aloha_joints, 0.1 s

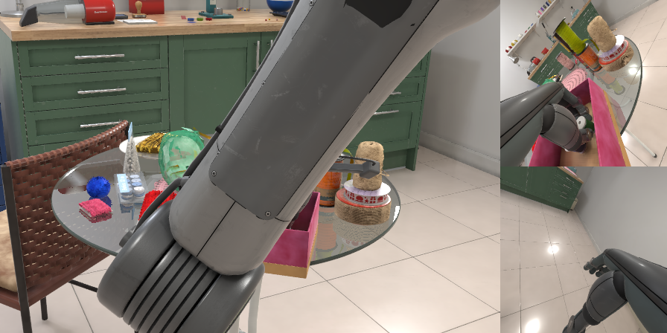R joints 27 46 96 42 -83 12, 687 -495 253, 0 0 -100, 100 0 0, 114, tips 18 -13 147, 25 124 148, 5 125 149, -15 125 145, -33 123 122. L joints -7 31 112 3 -69 28, 491 509 36, 3 19 -98, -94 -32 -9, 12, tips 18 -38 148, 29 -67 149, 7 -69 149, -12 -51 67, -26 -49 61. Torso joints 811. Camera -328 319 452, 90 27 -35, 29 -96 3
[-0.128, 0.533, 1.963, 0.056, -1.199, 0.481, 0.10, 0.018, -0.038, 0.148, 0.029, -0.067, 0.149, 0.007, -0.069, 0.149, -0.012, -0.051, 0.067, -0.026, -0.049, 0.061, 0.474, 0.805, 1.672, 0.736, -1.457, 0.206, 1.00, 0.018, -0.013, 0.147, 0.025, 0.124, 0.148, 0.005, 0.125, 0.149, -0.015, 0.125, 0.145, -0.033, 0.123, 0.122, 0.811]

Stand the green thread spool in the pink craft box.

[-0.127, 0.539, 1.976, 0.061, -1.214, 0.484, 0.17, 0.018, -0.034, 0.148, 0.029, -0.073, 0.149, 0.007, -0.074, 0.149, -0.012, -0.051, 0.068, -0.025, -0.049, 0.061, 0.474, 0.805, 1.672, 0.736, -1.457, 0.207, 1.00, 0.018, -0.013, 0.147, 0.025, 0.124, 0.148, 0.005, 0.125, 0.149, -0.015, 0.125, 0.145, -0.033, 0.123, 0.122, 0.811]
